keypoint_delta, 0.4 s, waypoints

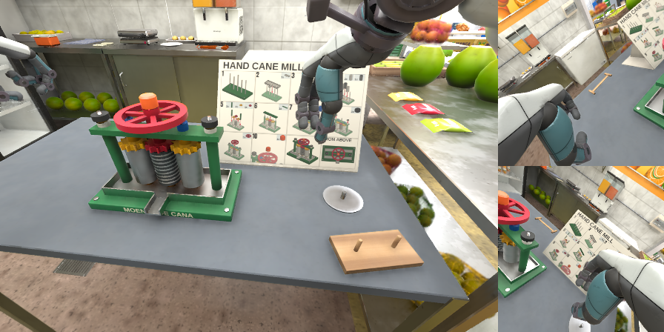R 125 182 378, 0 100 0, -13 0 99, 36, tips 21 30 153, 34 86 154, 9 86 155. L -539 181 538, 0 100 0, -38 0 -92, 17, tips 25 -32 134, 25 -84 136, 9 -54 93. Base. Head 7 36. Camera 396, 0 59 81, 100 0 0

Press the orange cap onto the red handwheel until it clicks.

done
